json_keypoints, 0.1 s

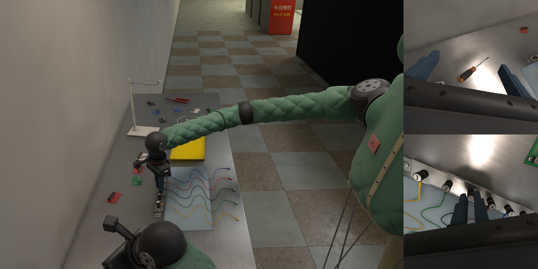R 873 -237 893, 0 0 -100, 61 -79 0, 13. L 920 304 1118, 63 -42 -66, -55 -83 0, 110. Base. Camera 725 803 1721, -2 -87 -49, -100 2 0
{"right": {"points": [873.4, -236.9, 1012.8, 863.2, -224.1, 892.8, 883.3, -249.9, 892.8]}, "left": {"points": [844.2, 354.0, 1196.9, 883.5, 249.5, 1118.4, 955.6, 357.7, 1118.1]}, "base": [0.0, 0.0, 0.000]}

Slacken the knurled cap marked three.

{"right": {"points": [872.4, -236.4, 1012.1, 863.2, -232.4, 892.1, 881.3, -240.8, 892.1]}, "left": {"points": [844.4, 353.8, 1197.0, 883.6, 249.3, 1118.5, 955.7, 357.5, 1118.1]}, "base": [-0.2, -0.1, 0.000]}
